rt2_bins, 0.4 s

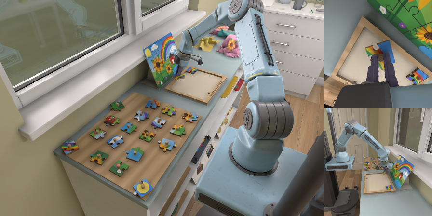R 534 -346 881, 16 18 -97, 75 -66 0, 11. Base. Camera 72 604 1504, 40 -67 -63, -86 -51 0

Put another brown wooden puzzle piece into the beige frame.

0 124 60 127 128 128 215 231 128 128 128
